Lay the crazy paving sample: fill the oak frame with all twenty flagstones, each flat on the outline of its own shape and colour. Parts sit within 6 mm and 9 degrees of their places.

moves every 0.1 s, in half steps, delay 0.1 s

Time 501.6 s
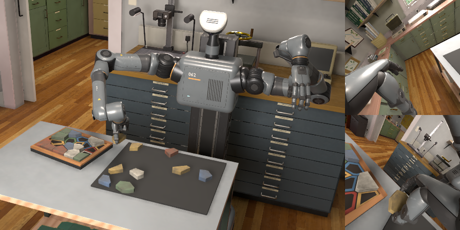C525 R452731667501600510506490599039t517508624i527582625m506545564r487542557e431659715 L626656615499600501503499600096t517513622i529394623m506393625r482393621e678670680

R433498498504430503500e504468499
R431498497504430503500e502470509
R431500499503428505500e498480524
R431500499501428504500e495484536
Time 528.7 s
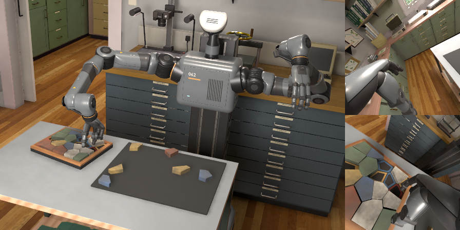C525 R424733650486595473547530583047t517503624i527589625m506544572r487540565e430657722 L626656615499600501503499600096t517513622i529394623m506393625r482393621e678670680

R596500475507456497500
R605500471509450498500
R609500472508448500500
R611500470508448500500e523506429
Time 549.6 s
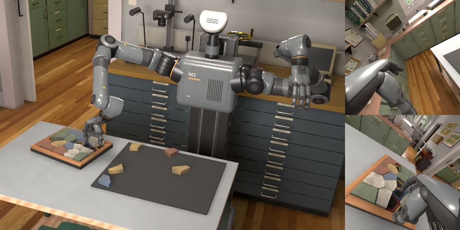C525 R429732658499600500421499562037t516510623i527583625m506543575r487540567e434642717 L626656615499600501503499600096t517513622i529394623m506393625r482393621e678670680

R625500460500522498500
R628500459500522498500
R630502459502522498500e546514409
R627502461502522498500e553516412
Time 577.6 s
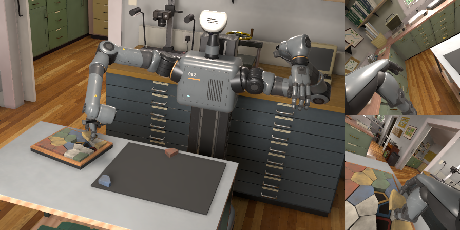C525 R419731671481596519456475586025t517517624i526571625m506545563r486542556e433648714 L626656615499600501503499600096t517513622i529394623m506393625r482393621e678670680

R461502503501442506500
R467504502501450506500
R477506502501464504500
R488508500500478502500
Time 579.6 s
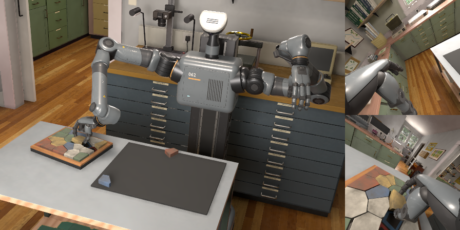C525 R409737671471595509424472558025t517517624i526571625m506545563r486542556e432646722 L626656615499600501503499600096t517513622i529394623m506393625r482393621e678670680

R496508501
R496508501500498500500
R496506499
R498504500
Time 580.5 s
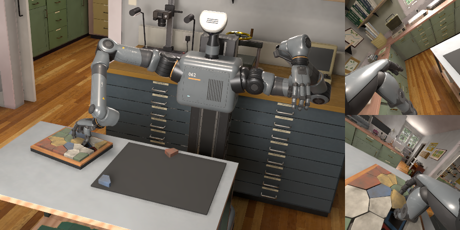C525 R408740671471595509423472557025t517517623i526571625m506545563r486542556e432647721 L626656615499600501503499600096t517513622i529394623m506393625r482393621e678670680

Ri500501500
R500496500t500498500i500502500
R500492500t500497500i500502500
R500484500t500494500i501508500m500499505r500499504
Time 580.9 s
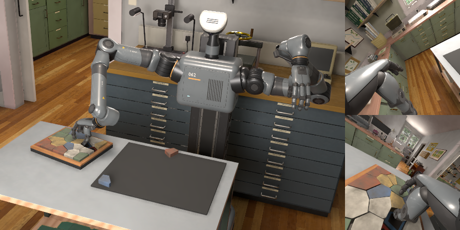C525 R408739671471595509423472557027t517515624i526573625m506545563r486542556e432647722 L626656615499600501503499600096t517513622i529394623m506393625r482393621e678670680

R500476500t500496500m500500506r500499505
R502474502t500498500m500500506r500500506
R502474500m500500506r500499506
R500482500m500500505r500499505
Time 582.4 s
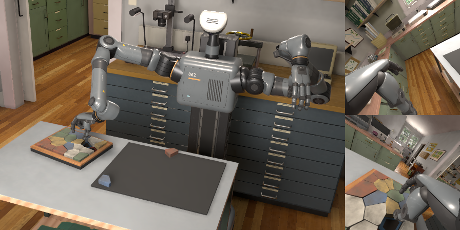C525 R408732671471595509423472557028t517516624i526576625m506544575r487541567e432645725 L626656615499600501503499600096t517513622i529394623m506393625r482393621e678670680

Rt500504500i500495500
Rt500504500i500495500
Rt500504500i500495500
Rt500504500i500495500
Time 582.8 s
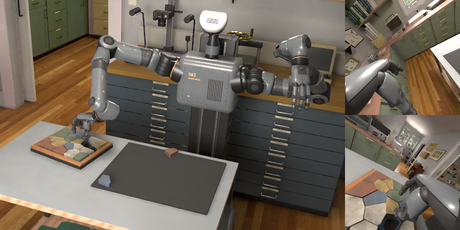C525 R408732671471595509423472557020t517520624i526569625m506544575r487541567e432645725 L626656615499600501503499600096t517513622i529394623m506393625r482393621e678670680

Rt500505500i500495500
Rt500505500i500495500
Rt500505500i500495500
Rt500505500i500495500
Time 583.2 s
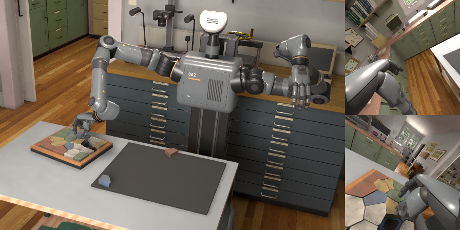C525 R408732671471595509423472557012t517525624i525563625m506544575r487541567e432645725 L626656615499600501503499600096t517513622i529394623m506393625r482393621e678670680

Rt500505500i500495500
Rt500505500i500495500
Rt500505500i500494500
Rt500505500i500494500
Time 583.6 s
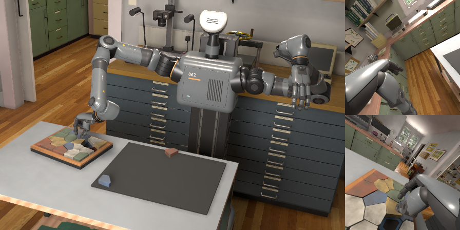C525 R408732671471595509423472557004t517530624i524558625m506544575r487541567e432645725 L626656615499600501503499600096t517513622i529394623m506393625r482393621e678670680

Rt500505500i500495500
Rt500505500
Rt500505500
Rt500505500
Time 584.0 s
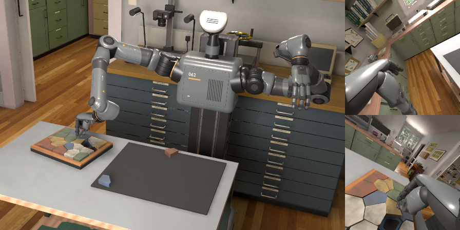C525 R408732671471595509423472557000t517537624i524551625m506544575r487541567e432645725 L626656615499600501503499600096t517513622i529394623m506393625r482393621e678670680

R502502500t500504499i500497499
R505504497500504498500m500500499r500500499
R507504493499508496500t500502499i500498499
R515504485496514491500t501503499i500498499
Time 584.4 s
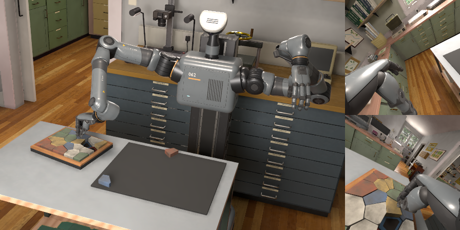C525 R408732671472596509423472557000t517539624i524550625m506544575r487541567e432645725 L626656615499600501503499600096t517513622i529394623m506393625r482393621e678670680

R525504476495522485500t501504499i500498499m500500499r500500499
R535504468492532480500t501503499i500499500
R542502461488536477500i500501500
R540504463488536479500
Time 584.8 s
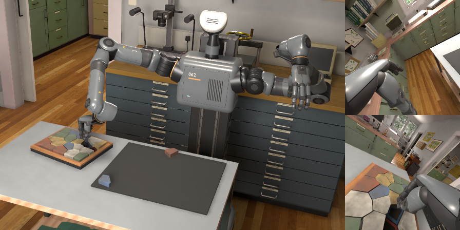C525 R414733666483598508432483571000t516538624i524548624m506544573r487541565e432646719 L626656615499600501503499600096t517513622i529394623m506393625r482393621e678670680

R534504470487532481500t501505499i500498500
R526504478490522486500t501504499i500499500
R517506487493514493500t501505498i500498499m500500499
R507506493497508495500t501505499i500496499m500500498r500500498
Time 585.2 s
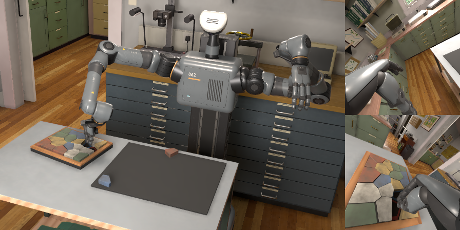C525 R422734659498600502449497586000t516539624i524550625m506544573r487541565e433648714 L626656615499600501503499600096t517513622i529394623m506393625r482393621e678670680

R502504498m500500497r500500497
R500504500498500500500
Rt501504499m500500498r500500498
Rt501503499i500497499
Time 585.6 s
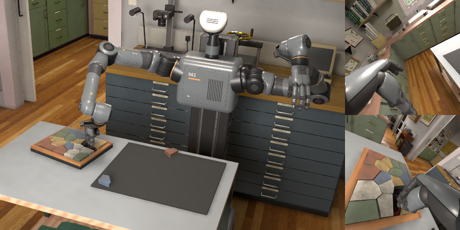C525 R423735658500600500452500588000t516540624i524550625m506544570r487541562e433649714 L626656615499600501503499600096t517513622i529394623m506393625r482393621e678670680

hold
hold
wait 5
R502504500500506500500t500503499
R502508502500510500500
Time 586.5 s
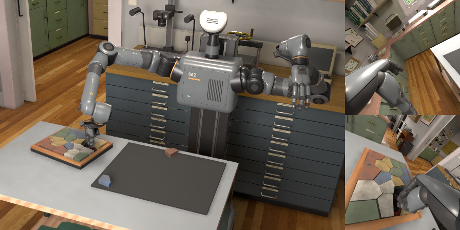C525 R423736658500600500452500588000t516540624i524551625m506544569r487541561e433649714 L626656615499600501503499600096t517513622i529394623m506393625r482393621e678670680

R502516502500512500500e502504488
R500522500500510500500e503504486
R500522500500508500500m500500499
R500518500
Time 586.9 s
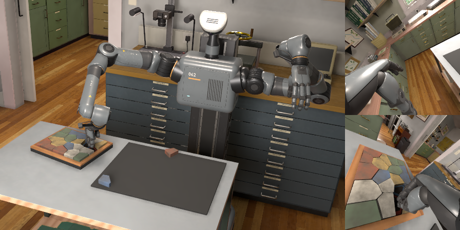C525 R423739658500600500459500591000t516540624i524551625m506544569r487541561e433650712 L626656615499600501503499600096t517513622i529394623m506393625r482393621e678670680

R498510498
R496504497
R497500495
R497498495
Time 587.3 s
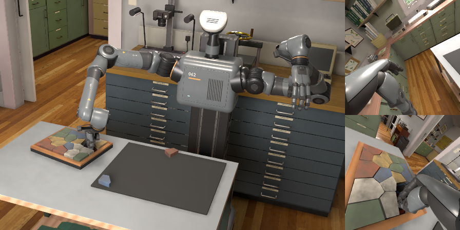C525 R423741658500600500461500592000t516540624i524551625m506544569r487541561e433651710 L626656615499600501503499600096t517513622i529394623m506393625r482393621e678670680

R499500496t501503499
R500500498
R502498502
R501496504
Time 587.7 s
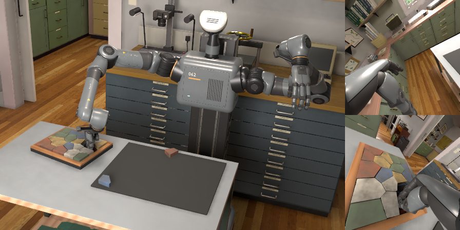C525 R422741657500600500460500592000t516540623i524551625m506544569r487541561e433652710 L626656615499600501503499600096t517513622i529394623m506393625r482393621e678670680

R501488504
R501478504
R502470502
R500470500
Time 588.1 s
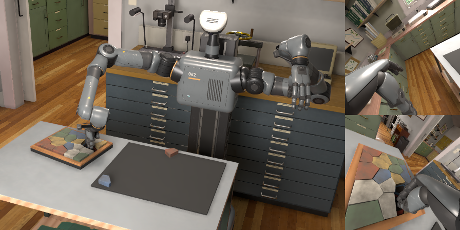C525 R423740658500600500460500592000t516540623i524551625m506544569r487541561e433650711 L626656615499600501503499600096t517513622i529394623m506393625r482393621e678670680

R500476500
R500484500
R500492500
hold
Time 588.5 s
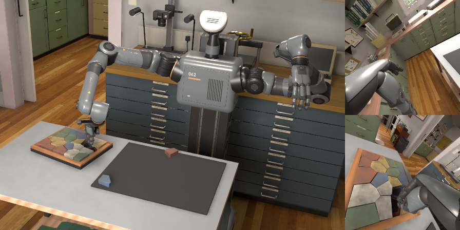C525 R423734658500600500460500592000t516540623i524551625m506544569r487541561e433648713 L626656615499600501503499600096t517513622i529394623m506393625r482393621e678670680

hold
Rt501499500i500501500m500500501
R500498500t500484502i501517503m500499503r500500502
Rt500470501i503537502m500500505r500500504
Rt500465500i503535500m500500505r500500505
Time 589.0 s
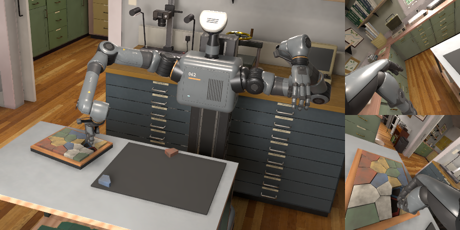C525 R423733658500600500460500592000t516538624i524552625m506544569r487541561e433648713 L626656615499600501503499600096t517513622i529394623m506393625r482393621e678670680

Ri502524497
hold
hold
Ri500501500
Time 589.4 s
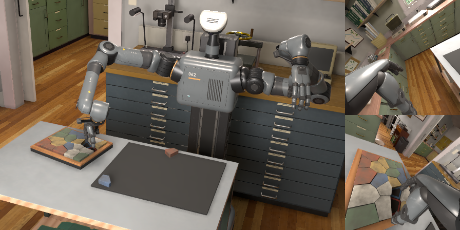C525 R423733658500600500460500592048t516503624i527590625m506544575r487541567e433648713 L626656615499600501503499600096t517513622i529394623m506393625r482393621e678670680

Rt501500500
R500498500
R504496501500498500500
R508496500500496500500
R522498502500488500500
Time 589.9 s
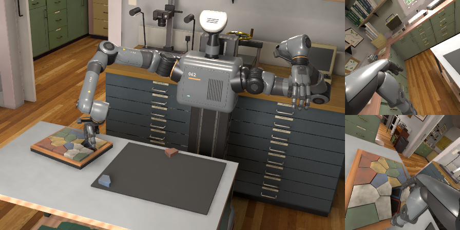C525 R423733658500600500460500592050t517501624i528591625m506544575r487541567e433648714 L626656615499600501503499600096t517513622i529394623m506393625r482393621e678670680

R544500504500476500500
R568500505500464500500
R590498507502454500500
R602498507502446500500
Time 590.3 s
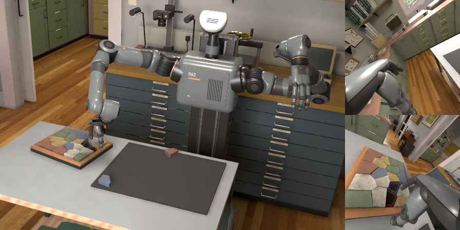C525 R432733658500600500445500583050t517501624i528591625m506544575r487541567e433647715 L626656615499600501503499600096t517513622i529394623m506393625r482393621e678670680

R610500508500442500500e509484483
R612500509500440500500e513482472
R612498509502440500500
R610500508502442498500
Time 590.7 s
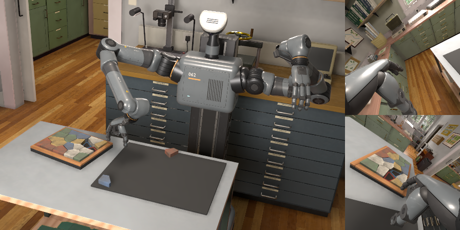C525 R455732660499600500415499553050t517501624i528591625m506544575r487541567e435644711 L626656615499600501503499600096t517513622i529394623m506393625r482393621e678670680

R612500509500442498500
R612500509500440500500
R612500509500440500500
R610500508500442500500e553494424
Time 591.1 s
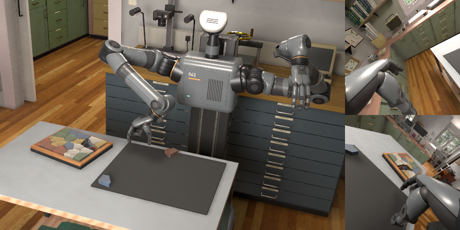C525 R477732662498600500401498516050t517501624i528591625m506544575r487541567e441643698 L626656615499600501503499600096t517513622i529394623m506393625r482393621e678670680

R608500508500444500500
R596500508500450498500
R584504508500456498500
R564508506500466500500
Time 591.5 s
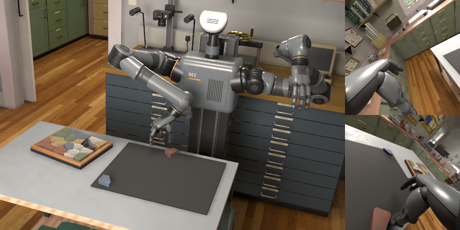C525 R503733663497600499405497468050t517501624i528591625m506544575r487541567e453642682 L626656615499600501503499600096t517513622i529394623m506393625r482393621e678670680

R542514504500478500500
R522518502500488498500
R508518501500494498500
R502514500
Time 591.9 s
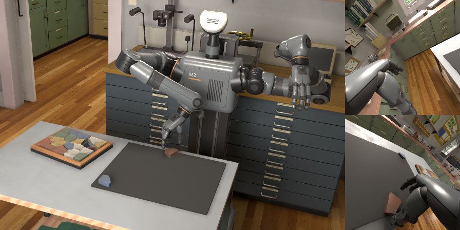C525 R513735664497600499413497451050t517501624i528591625m506544575r487541567e461645674 L626656615499600501503499600096t517513622i529394623m506393625r482393621e678670680

R500508500
R500504500
hold
hold
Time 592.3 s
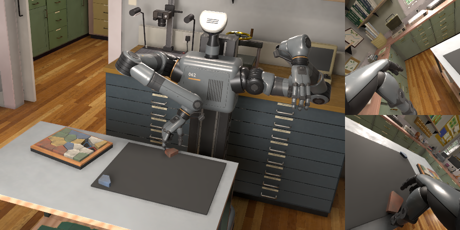C525 R513737664498600499413498450050t517501624i528591625m506544575r487541567e461646673 L626656615499600501503499600096t517513622i529394623m506393625r482393621e678670680

hold
R496506499t500503500i500496500
R494514499
R496520501
R500522502t500503500i500496500
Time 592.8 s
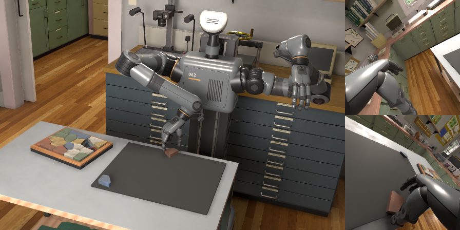C525 R513739664498600499413498450046t517503624i527588625m506544575r487541567e461647673 L626656615499600501503499600096t517513622i529394623m506393625r482393621e678670680

R500518500
R500512500
Rt500502500
hold
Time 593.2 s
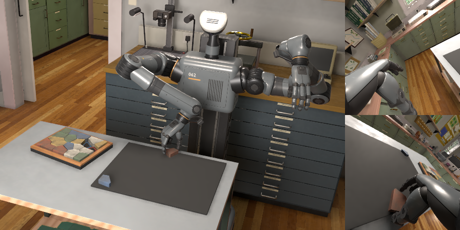C525 R513743664498600499413498450042t517506624i527584625m506544575r487541567e462649672 L626656615499600501503499600096t517513622i529394623m506393625r482393621e678670680

Rt500502500
Rt500501500i500497500
Rt500499500i500498500
Rt500502500i500496500
Ri500496500
Ri500496500
Rt499502500i499495500
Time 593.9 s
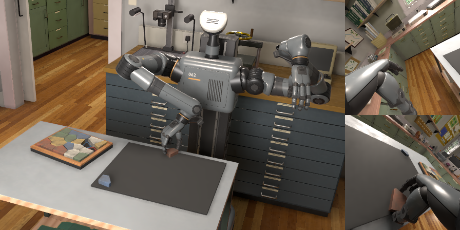C525 R513743664498600499413498450036t517509624i526579625m506544575r487541567e462649672 L626656615499600501503499600096t517513622i529394623m506393625r482393621e678670680

Rt499502500i499495500
Rt500503500i500498500
Rt500498500i500498500
Rt501502500i500495499r500500499
Rt500507499i499491498m500500497r500500497
hold
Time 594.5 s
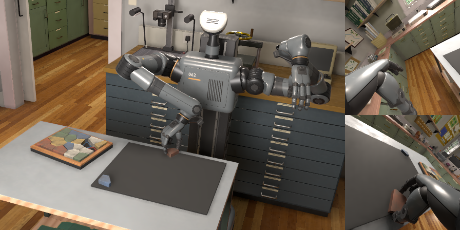C525 R513743664498600499413498450034t517509624i526575625m506544575r487541566e462649672 L626656615499600501503499600096t517513622i529394623m506393625r482393621e678670680

R500492500t500508500i499492499m500500497r500500497
R500482500t501509500m500500497r500500497
R500472500m500500497r500500497
R500464500m500500497r500500497
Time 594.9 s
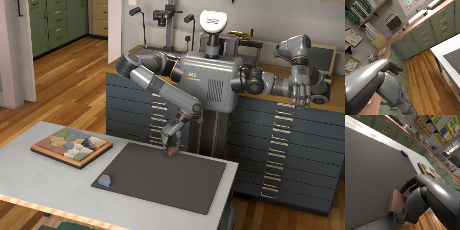C525 R513741664498600499413498450032t516510624i526574625m506544571r487541563e462648672 L626656615499600501503499600096t517513622i529394623m506393625r482393621e678670680

R496462499500502500500
R488464500500506500500i499491499m500500497r500501497
R470476498500512500500
R450488497500522500500
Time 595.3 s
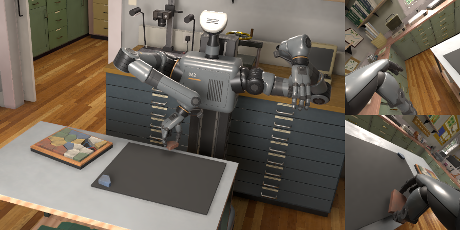C525 R511733664498600499412498453032t516510624i526574625m506544567r487541559e459643676 L626656615499600501503499600096t517513622i529394623m506393625r482393621e678670680

R425496496500532500500t502508499m500500497r500501498
R407498495500540500500
R395500495500546500500
R393500494500548502500
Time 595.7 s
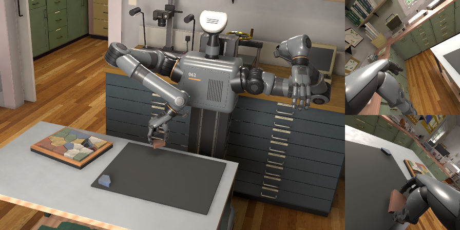C525 R494732663498600500403498477032t516510623i526574625m506544564r486543556e448642688 L626656615499600501503499600096t517513622i529394623m506393625r482393621e678670680

R392500492500548502500e458496573
R392500492500548500500e466496571
R391498494500548500500
R391498494500548502500
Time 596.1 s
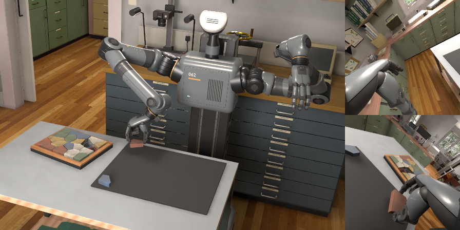C525 R470732662499600500401499514032t516510623i526574625m506544563r486543556e438641705 L626656615499600501503499600096t517513622i529394623m506393625r482393621e678670680

R391500494500550502500
R391500494502550500500
R393500494500546500500
R398500493500544502500
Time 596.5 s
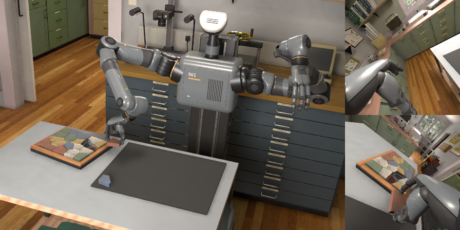C525 R446732661499600501413499550032t516510623i526574625m506544563r486543556e434643716 L626656615499600501503499600096t517513622i529394623m506393625r482393621e678670680

R412500494500540502500
R427502497500532502500
R450504497500522502500e501500494
R470508498500514500500
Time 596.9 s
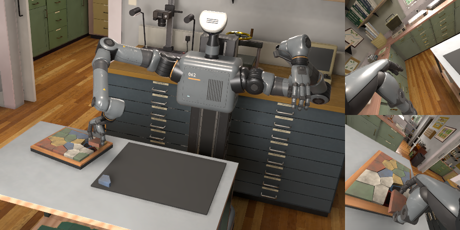C525 R428733660499600501430498571032t516510623i526574625m506544563r486543556e433645718 L626656615499600501503499600096t517513622i529394623m506393625r482393621e678670680

R486508497
R496508501500502502500
R500506502
hold
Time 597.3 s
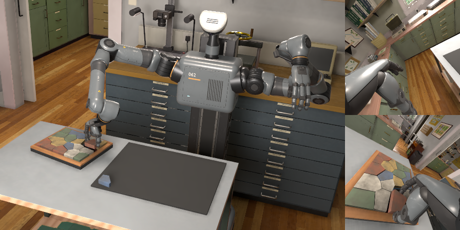C525 R425734659499600501433498574032t516510623i526574625m506544563r486543556e433646717 L626656615499600501503499600096t517513622i529394623m506393625r482393621e678670680

R500500500
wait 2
R497498506491502494500
R492498509486504489500
R492498509489502492500
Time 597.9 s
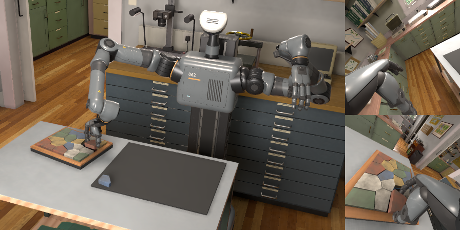C525 R425735659499600501433499574032t516510623i526574625m506544563r486543556e433646718 L626656615499600501503499600096t517513622i529394623m506393625r482393621e678670680

R497500504
R500506500
R502510498
R500510500
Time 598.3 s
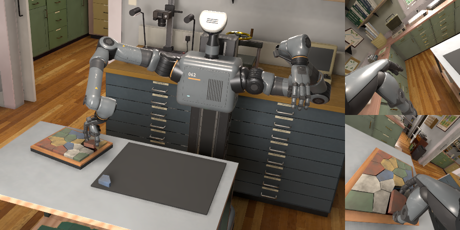C525 R424735661504600494434507575032t516510623i526574625m506544563r486543556e432646722 L626656615499600501503499600096t517513622i529394623m506393625r482393621e678670680

R497510504
R497512504
R500512500
R502510498
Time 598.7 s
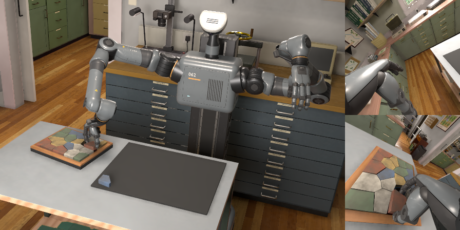C525 R424738661504600494434507575032t516510623i526574625m506544563r486543556e432646721 L626656615499600501503499600096t517513622i529394623m506393625r482393621e678670680

R502510498
R502508498
hold
R500500500
